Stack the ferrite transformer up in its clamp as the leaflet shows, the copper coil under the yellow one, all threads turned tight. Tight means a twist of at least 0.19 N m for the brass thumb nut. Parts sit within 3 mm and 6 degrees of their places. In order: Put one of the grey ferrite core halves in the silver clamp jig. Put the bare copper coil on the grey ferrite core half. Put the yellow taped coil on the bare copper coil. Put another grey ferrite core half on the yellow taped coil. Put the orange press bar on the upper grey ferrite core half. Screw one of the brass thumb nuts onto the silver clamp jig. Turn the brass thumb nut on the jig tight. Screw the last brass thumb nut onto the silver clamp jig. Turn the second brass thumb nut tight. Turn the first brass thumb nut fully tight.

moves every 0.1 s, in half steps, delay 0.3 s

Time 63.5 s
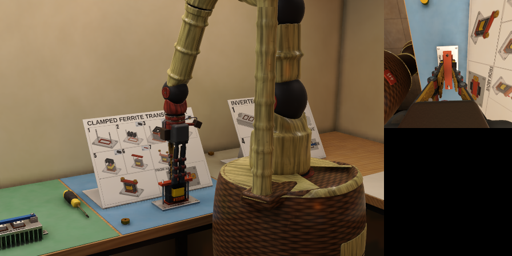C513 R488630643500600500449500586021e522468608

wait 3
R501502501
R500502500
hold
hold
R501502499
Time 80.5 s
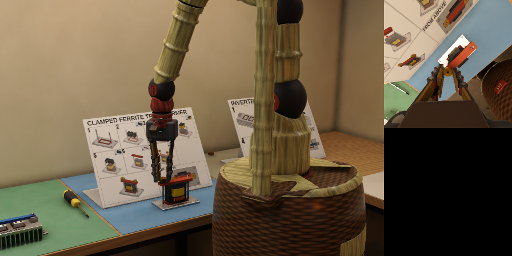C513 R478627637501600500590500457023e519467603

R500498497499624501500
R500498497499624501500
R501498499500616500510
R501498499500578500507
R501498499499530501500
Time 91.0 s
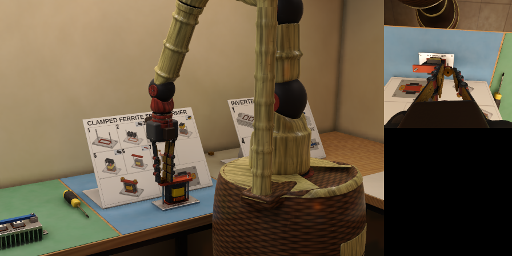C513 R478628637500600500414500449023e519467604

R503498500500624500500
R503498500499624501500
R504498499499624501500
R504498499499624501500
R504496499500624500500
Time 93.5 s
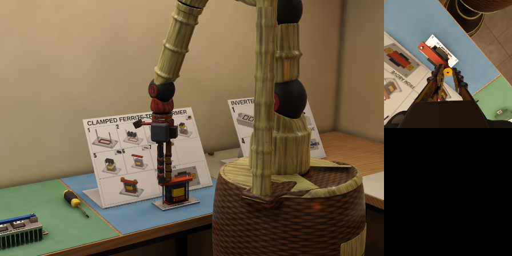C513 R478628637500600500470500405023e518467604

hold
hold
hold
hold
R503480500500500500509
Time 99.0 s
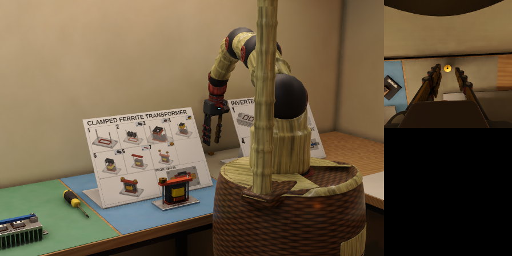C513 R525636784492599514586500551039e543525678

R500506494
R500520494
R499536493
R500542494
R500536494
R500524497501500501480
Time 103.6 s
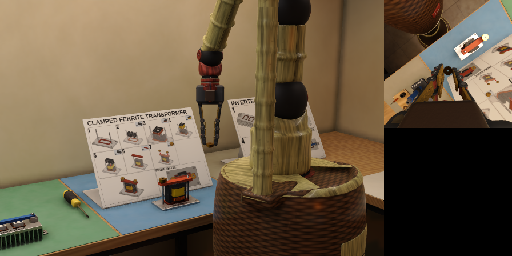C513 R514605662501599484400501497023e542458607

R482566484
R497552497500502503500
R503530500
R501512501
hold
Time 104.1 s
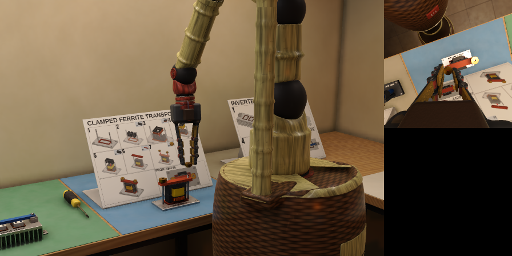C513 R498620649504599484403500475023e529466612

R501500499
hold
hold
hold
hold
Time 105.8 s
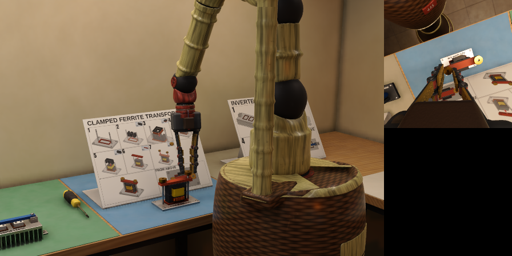C513 R498625650504599484403500475023e528467614

R503506497
hold
hold
hold
R501498499
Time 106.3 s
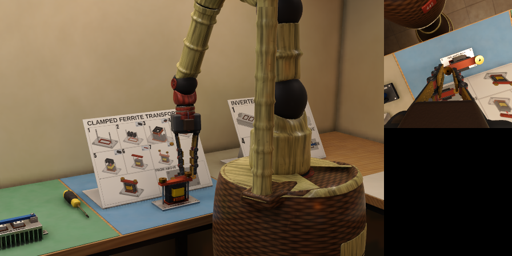C513 R498626650504599484403500475023e527468615

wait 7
R501496499500500500510
R501496499500500500507
hold
hold
hold
hold
R501498499501498501500
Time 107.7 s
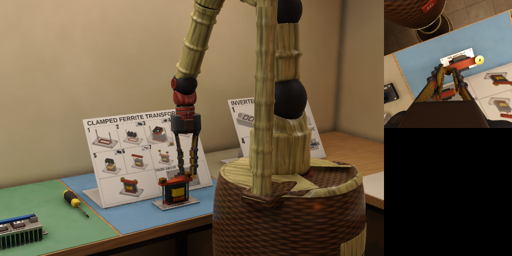C513 R498626650504599484403500475023e527468615

R503502497508490503500
R504504496515484505500
R503502494518480505500
R502498496517480507489
R502498496512484505500
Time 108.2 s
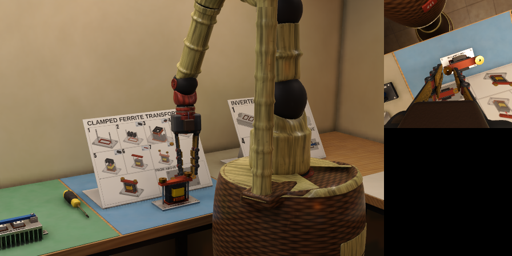C513 R498627650503599488404500471030e528467613

R503498497508488503500
hold
hold
R504498499500500500495
hold
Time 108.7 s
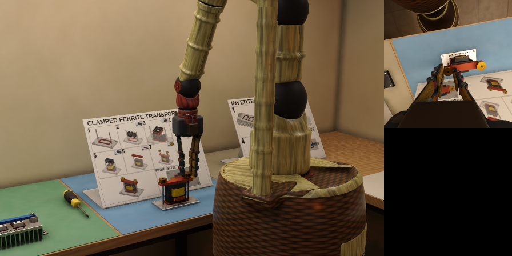C513 R498627649500600500409500458023e530466608

hold
R504498499499550501500
R504498499499600501500
R504498499499622501500
R503498497497624500500
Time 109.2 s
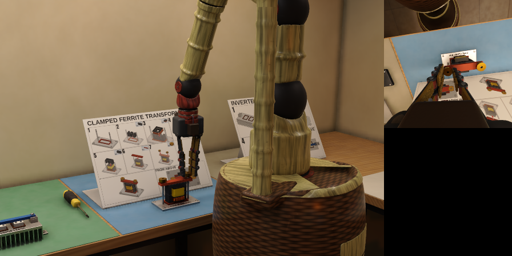C513 R498627649500600500410500457023e530466608

R503498497497626500500
R503498497500626500500
R503498497500624500500
R503498497499624501500
R503498497499624501500
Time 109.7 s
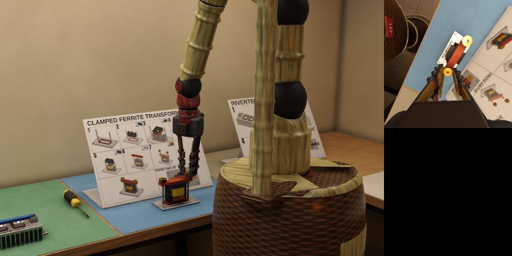C513 R498627649499600500422500563023e530466608

R503498497499624501500
R503498497499624501500
R503498497499624501500
R503498497499624501500
R503498497499624501500
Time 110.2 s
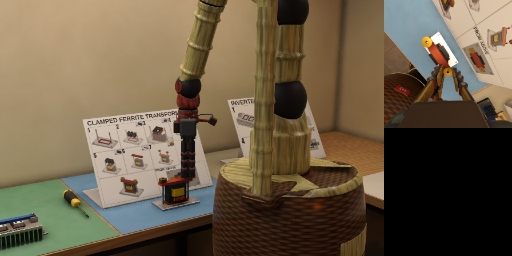C513 R498627649500600501522499598023e530466608

R501498499499624501500
R501498499499624501500
R501498499499624501500
R501498499499624501500
R501498499499624501500
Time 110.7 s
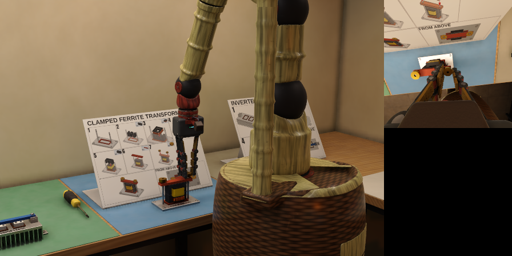C513 R498627649500600501594500534023e530466608

R501498499501624501500
R501498499501624501500
R501498499500624500500
R501498499499624501500
R503498500499624501500
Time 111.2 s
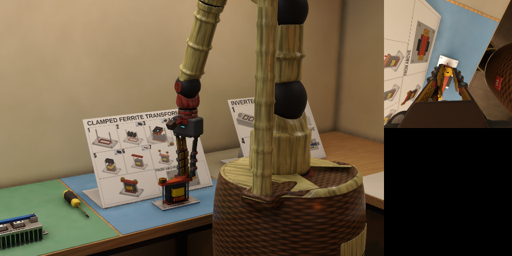C513 R498627649501600500563500423023e529466608

R503498500500624500500
R503498500500616500510
R504498499500578500507
R504498499500528500500
R504498499500462500500
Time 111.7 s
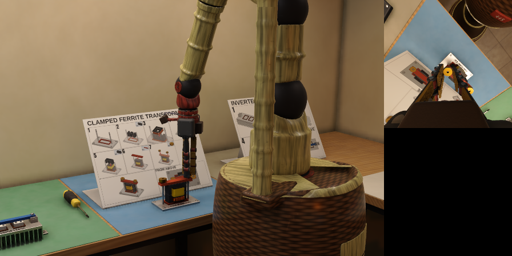C513 R498627649500600499468500405023e529466609

R500496500500408500500
R500496500501380499500
R500498500501374499500
R501498499500376500500
R501498499500376500500
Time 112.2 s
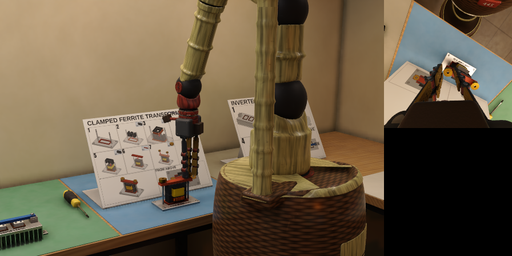C513 R498627649500600499476500403030e529466609

R503496500500376500500
R503496500500374500500
R501496499500376500500
R501498499500376500500
R501498499501376499500
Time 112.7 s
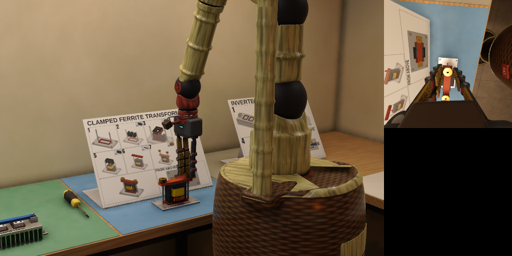C513 R498627649500600500570500428030e529466609

R503498500501376499500
R501496499500376500500
R501496499500374500500
R503498500500374500500
R503498500500376500500
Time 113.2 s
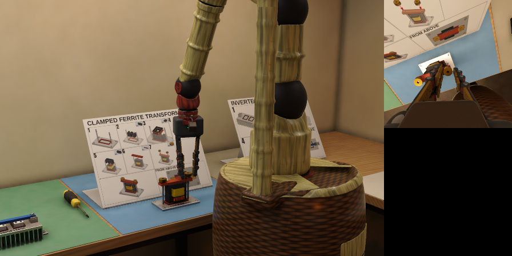C513 R498627649500600500591499542030e529466609

R500498500501376499500
R500496500501376499500
R501496499500376500500
R501498499500376500500
R503498497500376500500
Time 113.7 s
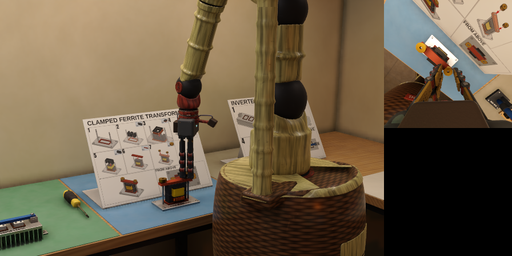C513 R498627649500600500512500599030e529466609

R501498499500376500500
R503496500500376500500
R503498500501374499489
R501498499501374501500
R501498499500384500500
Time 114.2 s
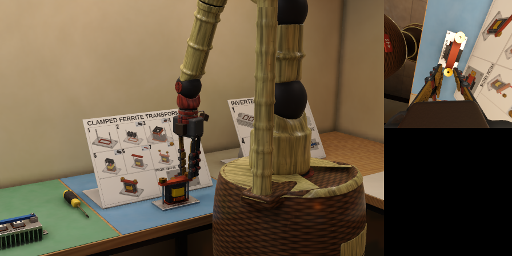C513 R498627649500600499416500554030e529466609

R501496499500426500500
R501496499500470500500
hold
hold
hold
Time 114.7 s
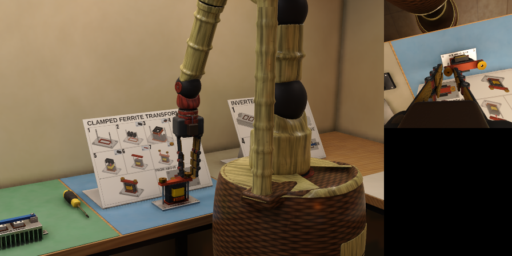C513 R498627649500600499409500459029e529466609

R503498500500502500495
hold
R503498500500500500500
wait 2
R503498500500550500500
R503498500500600500500
R503498500500622500500
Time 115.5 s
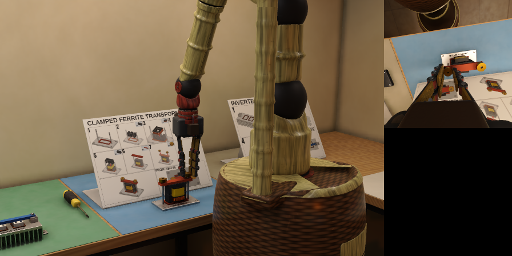C513 R498627649500600499410500457023e529466609

R503498500500622500500
R504498499500624500500
R504498499501624501500
R504498499501624501500
R504498499499624501500
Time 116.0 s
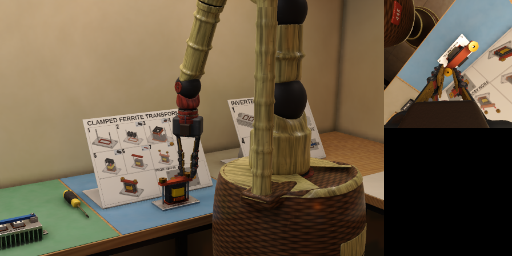C513 R498627649500600500410500544023e529466609

R504498499499624501500
R504498499499624501500
R503498497500624500500
R503498497499626501500
R503498497499626501500
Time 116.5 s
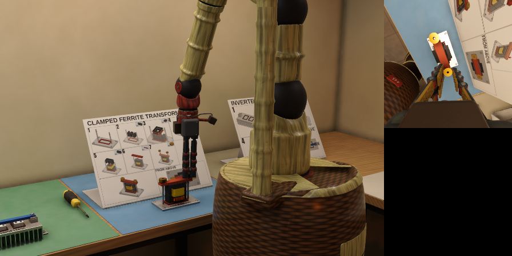C513 R498627649500600500489500599023e529466609

R503498497499624501500
R503498497499624501500
R503498497499624501500
R503498497499624501500
R503498497499624501500
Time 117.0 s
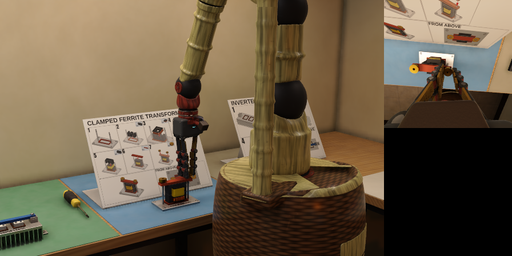C513 R498627649500600501584500554023e529466609

R501498499499624501500
R501498499500624500500
R501498499500624500500
R501498499500624500500
R501498499499624501500
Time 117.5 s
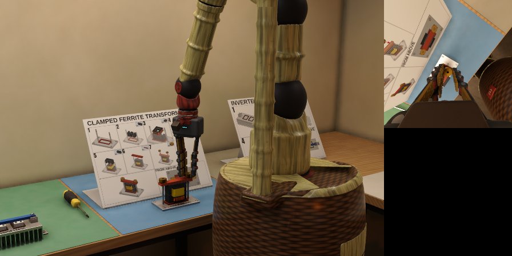C513 R498627649500600500585500447023e529466609

R501498499499622501500
R501498499500622500500
R501498499500616500510
R501498499500580500507
R503498500500530500500
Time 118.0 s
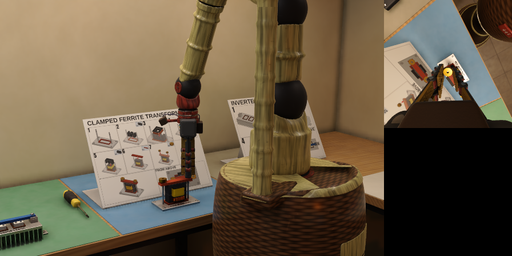C513 R498627649500600499490499400023e529466609

R503498500500460500500
R501496499500406500500
R501496499500380500500
R501496499500376500500
R501498499500376500500
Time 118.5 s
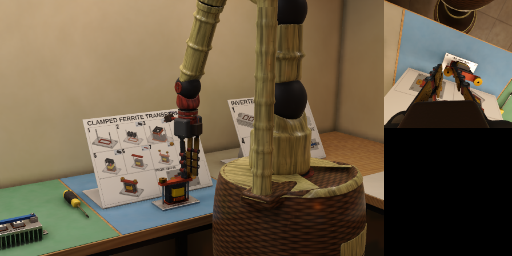C513 R498627649500600499447500415030e529466609

R501498499500376500500
R503498500500376500500
R503496500500376500500
R501496499500376500500
R501498499500374500500
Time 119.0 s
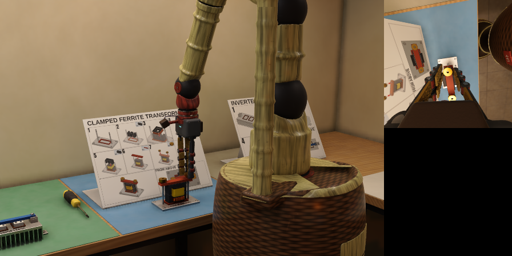C513 R498627649501600500561499421030e529466609

R501498499500374500500
R503498500500376500500
R503496500501376501500
R503496500501376501500
R501496499501376499500
